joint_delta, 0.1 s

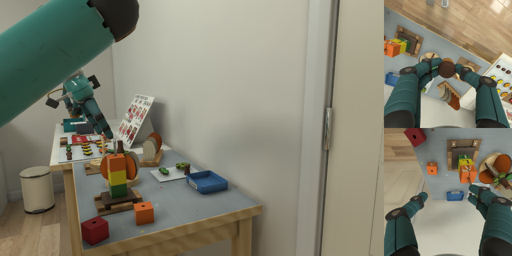R joints 153 57 -86 119 103 -92 19, 442 -64 235, 41 -12 -90, 29 96 0, 80, tips 0 -49 146, 12 48 147, -12 48 146. L joints 158 75 -103 100 -55 96 150, 468 202 264, 0 0 -100, -10 99 0, 22, tips 0 20 145, 12 -19 146, -12 -20 146. Torso joints 360. Base. Camera 130 -718 361, 68 71 -18, 72 -69 -2

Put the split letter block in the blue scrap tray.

R490456496451484504495501t500500500i500500500m500500500 L500500500500500500500485t500486495i500510497m500513496
